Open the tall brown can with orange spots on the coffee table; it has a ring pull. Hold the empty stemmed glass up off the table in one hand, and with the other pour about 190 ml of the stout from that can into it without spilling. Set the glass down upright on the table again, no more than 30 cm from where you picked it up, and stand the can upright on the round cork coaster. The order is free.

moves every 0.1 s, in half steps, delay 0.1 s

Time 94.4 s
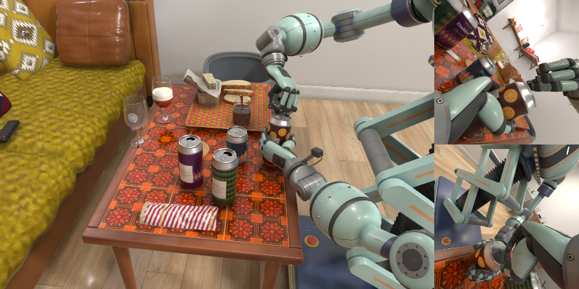C536 R546620446476591465558485420000t517538606i519556608m506544574r490540566e612579520 L549637451526500596596499474034t515479623i522424625m504435625r488427621e591615327

R508490496505500498500t500496500i499504500 Lt500486498i499507499
R506494496505500498500t500498500i500501500
R506496494505502498500t500497500i499504500
R506496494i500501500
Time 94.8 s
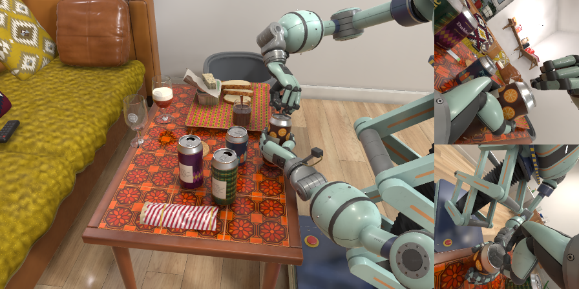C536 R547618445477592469557487419001t517535606i518559608m506544574r490540566e611578521 L549637450526500596596500474034t515479624i521424625m504435625r488427621e591615327

R506496494505500498500t500496500i499504500
R506496496505500498500i500501500
R506496496505500498500t500497500i499504499
R508498494i500501499
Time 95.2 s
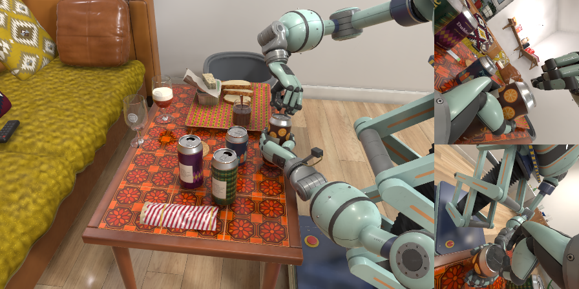C536 R548618444478593472557488418006t517531606i518562608m506544574r490540566e610578520 L549637450526500596596500474034t515479624i521424624m504435625r488428621e591615327

R508498494503500497500t500497500i499504500
R506498494505502498500i500501500
R506496494505502498500t500496500i500504500
R506494494505500498500i500501500
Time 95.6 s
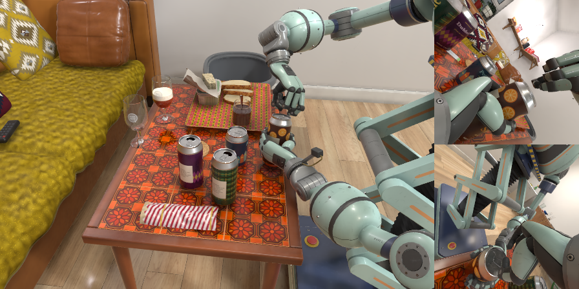C536 R549618443480595475556490418010t517528606i518565608m506544574r490540566e609578520 L549637450526500596596500474034t515479624i521424624m504435625r488428621e591615327

R506496496t499497500i499504500
R506498496504500499500t500498500i500501500
R506500496t499497500i499504500
R503502497503500499500t499494500i499507500
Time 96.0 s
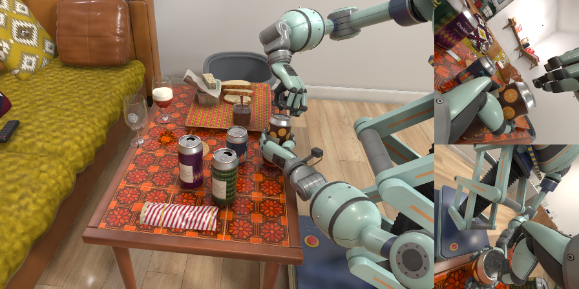C536 R550617442481596478556492417015t517525606i517568608m506544574r490540566e608578520 L549637451526500596596500474034t515479624i521424624m504435625r488428621e591615327

R503502497t498491501i498510500
R503500499t499489505i499511504
Rt499491507i499509507
Lt501486498i500506500
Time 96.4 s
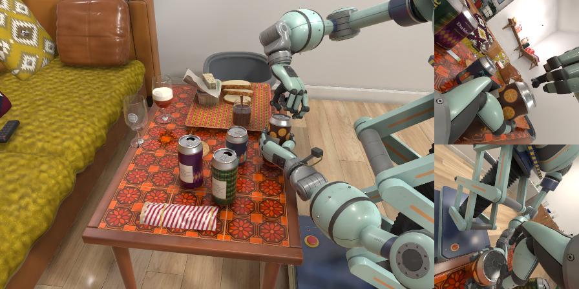C536 R550618442482596479556492417034t515513611i515581612m506544574r490540566e607578519 L549637450526500596596500474034t515479624i521424624m504435625r488428621e591615327

hold
R500502500
R496504501
R496506501 L502496501
